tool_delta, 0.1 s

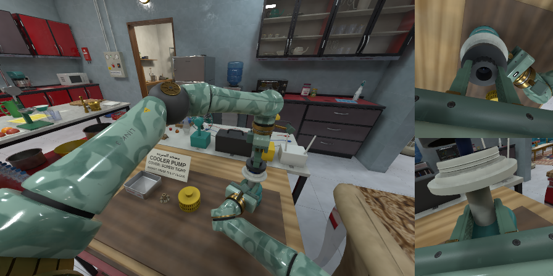R 188 435 421, 65 5 76, 76 0 -65, 33. L 184 318 417, 1 100 0, -33 1 -95, 38. Base. Head 35 28. Camera 529, 0 47 88, 100 0 0

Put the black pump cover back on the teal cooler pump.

R496500501500499500490 L498500513500500500490 B500500500 E500501
